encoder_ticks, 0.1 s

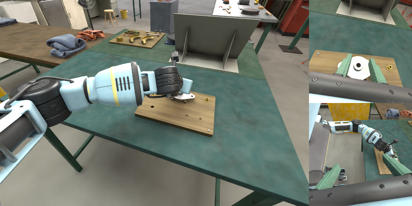R joints 114 48 -21 120 -57 91 -6, 345 -165 397, 14 81 -57, 98 -4 19, 110. L joints 110 18 -85 86 -147 62 65, 702 14 81, 79 -20 -57, -25 -97 0, 44. Torso joints 375. Camera 207 18 422, 72 16 -68, 22 -98 0
3348,2597,1813,3409,1403,3080,1977,110,3303,2258,1083,3030,378,2748,2790,44,375

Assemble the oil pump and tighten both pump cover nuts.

3348,2597,1813,3409,1403,3080,1977,110,3299,2258,1081,3030,374,2745,2791,44,375
